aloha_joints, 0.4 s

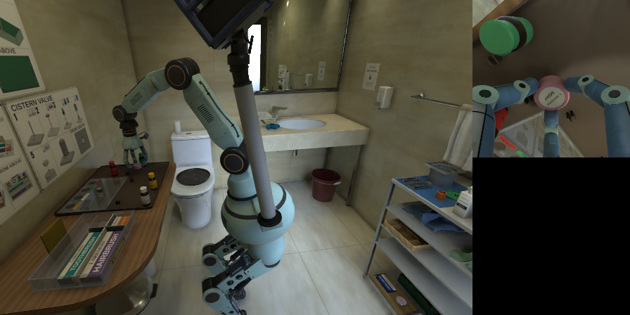R joints 24 15 99 5 56 -145, 428 -193 53, 0 0 -100, -47 88 -1, 36, tips 0 -25 146, 23 13 146, -23 13 146. Torso joints 156. Base. Camera 72 838 516, -11 -90 -41, -99 13 -2
[0.425, 0.259, 1.719, 0.094, 0.980, -2.525, 0.25, 0.000, -0.025, 0.146, 0.023, 0.013, 0.146, -0.023, 0.013, 0.146, 0.156, 0.000, 0.000, 0.000]

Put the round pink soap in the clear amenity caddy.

[0.256, 0.178, 1.778, 0.057, 0.993, -2.433, 0.15, 0.000, -0.015, 0.142, 0.010, 0.006, 0.140, -0.010, 0.006, 0.140, 0.156, 0.000, 0.000, 0.000]
